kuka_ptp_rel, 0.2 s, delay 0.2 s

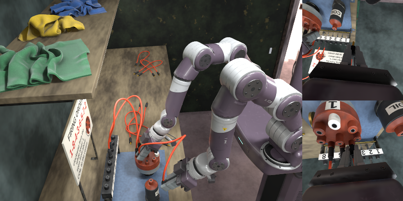R joints -24 37 31 90 34 -16 -20, 548 -14 970, 58 8 -81, -13 99 0, 14. L joints 12 26 16 137 -24 -46 0, 460 207 1054, 72 -15 -68, 21 98 0, 14. Torso joints 815. Base. Camera 507 777 1831, -2 -81 -58, -100 7 -6

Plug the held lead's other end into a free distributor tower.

R: PTP_REL {A1 0.00, A2 0.19, A3 -0.17, A4 -0.08, A5 0.22, A6 0.08, A7 -0.22}
R: GRIP(28.6)
L: PTP_REL {A1 0.04, A2 0.11, A3 -0.04, A4 -0.14, A5 -0.08, A6 0.09, A7 0.07}
L: GRIP(0.5)
